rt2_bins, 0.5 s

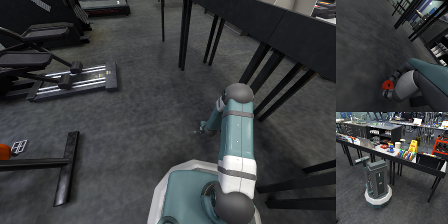R 539 17 114, 0 0 -100, 100 0 0, 13, tips 15 27 125, 16 66 125, 7 45 63. Base. Head 11 53. Camera 13 187 994, 60 12 -79, 19 -98 0

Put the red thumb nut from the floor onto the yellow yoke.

0 128 128 167 128 128 128 255 128 128 128 128 128 128 128 128 128 128 128 128 128 128
